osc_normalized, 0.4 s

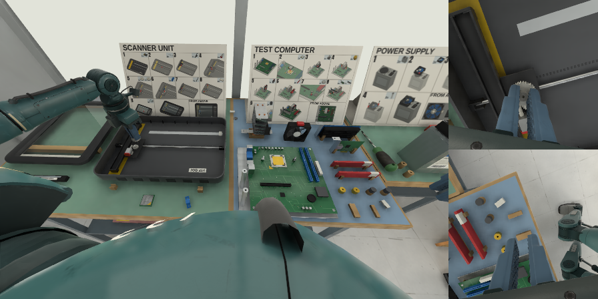R 358 -378 182, 0 0 -100, -100 -6 0, 13. L 449 448 52, 0 0 -100, -30 -95 0, 11. Base. Head 14 50. Camera 104 19 495, 62 15 -77, 24 -97 0

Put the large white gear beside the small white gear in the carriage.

[0.000, 0.000, 0.000, 0.000, 0.000, 0.000, 0.76, 0.000, 0.000, -0.030, 0.000, 0.000, 0.000, 0.99, 0.000, 0.000, 0.000, 0.000, 0.000]
